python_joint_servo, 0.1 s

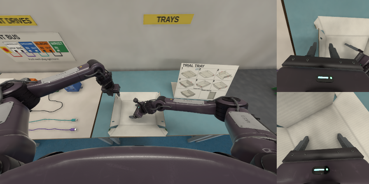R joints 57 33 -100 96 -25 -20 -114, 435 37 18, 25 54 -80, 91 -41 0, 100. L joints 73 44 -85 94 -74 -16 -46, 517 173 128, 16 -9 -98, -6 -99 8, 42. Torso joints 822. Base. Head 0 54. Camera 124 0 704, 59 0 -81, 0 -100 0
right.servo_j([0.992, 0.577, -1.740, 1.676, -0.432, -0.344, -1.996])
right.gripper.move(0.100)
left.servo_j([1.276, 0.765, -1.478, 1.647, -1.294, -0.281, -0.811])
left.gripper.move(0.042)
torso.move(0.822)
base.move(0.000, 0.000, 0.000)
head.move(0.002, 0.942)

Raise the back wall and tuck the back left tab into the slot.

right.servo_j([0.980, 0.554, -1.753, 1.633, -0.436, -0.339, -2.004])
left.servo_j([1.310, 0.609, -1.508, 1.396, -1.286, -0.302, -0.905])
torso.move(0.821)
head.move(0.005, 0.942)
